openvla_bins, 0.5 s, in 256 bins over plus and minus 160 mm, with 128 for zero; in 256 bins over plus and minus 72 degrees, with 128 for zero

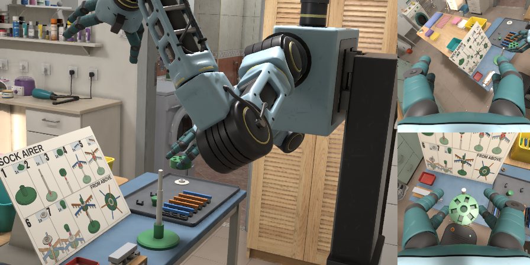R -56 61 1349, -74 64 22, 10 -22 97, 70, tips 19 -43 131, 19 43 131, -19 35 131, -19 -35 131. L -182 -182 980, -45 37 81, 89 31 35, 112, tips 19 66 131, 19 -66 131, -19 -66 131, -19 66 131. Base. Camera 614, 5 -97 -22

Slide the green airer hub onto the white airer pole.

93 128 132 127 129 128 159 128 128 128 128 128 128 128 128 128 128 128 128 128 128 128 128 128 128 255 128 128 128 128 128 128 128 128 128 128 128 128 128 128 128
